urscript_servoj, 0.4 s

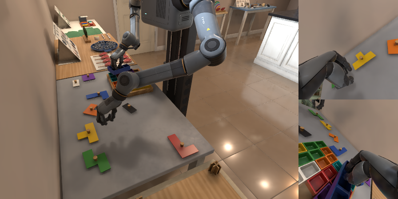R joints -39 61 -41 129 -42 -43 86, 273 -222 110, 10 -1 -100, 100 2 10, 0, tips 16 38 123, 24 54 125, 6 54 124, -14 43 56. L joints 28 55 -62 97 21 -40 57, 580 202 114, 1 -2 -100, -98 21 -1, 15, tips 17 -31 123, 25 -63 124, 6 -62 124, -13 -40 66. Torso joints 888. Base. Camera 801 772 674, -50 -62 -61, -77 63 0
servoj([-0.6846, 1.0660, -0.7156, 2.2541, -0.7296, -0.7437, 1.4995]) # right
rq_move(255) # right
set_thumb([0.016, 0.038, 0.123]) # right
set_index([0.024, 0.054, 0.125]) # right
set_middle([0.006, 0.054, 0.124]) # right
set_ring([-0.014, 0.043, 0.056]) # right
servoj([0.4972, 0.9593, -1.0819, 1.7014, 0.3745, -0.7014, 0.9899]) # left
rq_move(215) # left
set_thumb([0.017, -0.031, 0.123]) # left
set_index([0.025, -0.063, 0.124]) # left
set_middle([0.006, -0.062, 0.124]) # left
set_ring([-0.013, -0.040, 0.066]) # left
set_torso([0.888])
set_base([0.000, 0.000, 0.0000])

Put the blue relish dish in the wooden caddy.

servoj([-0.7760, 1.2449, -0.6721, 2.2295, -0.9436, -0.3418, 1.4781]) # right
set_thumb([0.022, 0.068, 0.108]) # right
set_index([0.023, 0.037, 0.117]) # right
set_middle([0.006, 0.040, 0.116]) # right
set_ring([-0.013, 0.043, 0.056]) # right
servoj([0.6189, 0.7426, -1.0088, 1.2806, 0.3623, -0.8099, 1.1820]) # left
set_ring([-0.013, -0.040, 0.067]) # left
set_base([0.000, 0.000, -0.0002])
